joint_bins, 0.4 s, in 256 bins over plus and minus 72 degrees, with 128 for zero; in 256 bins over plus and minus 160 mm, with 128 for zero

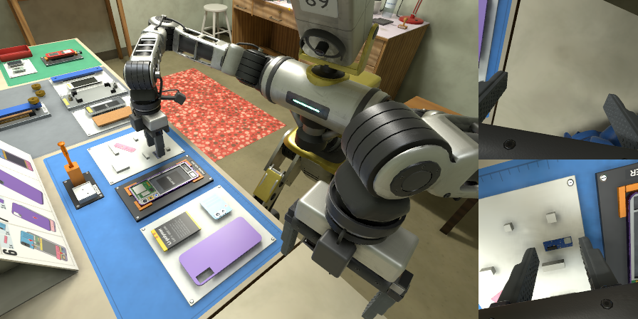R joints 119 68 -112 119 -78 90 -124, 368 -288 29, 0 0 -100, 12 99 0, 47. L joints 133 44 -114 88 -60 99 -141, 450 250 177, 0 0 -100, 0 100 0, 110. Torso joints 231. Base. Camera 661 275 523, -56 -49 -66, -68 73 4

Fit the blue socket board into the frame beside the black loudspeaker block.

125 128 127 129 125 125 128 108 128 128 128 128 128 128 128 255 128 128 128 128
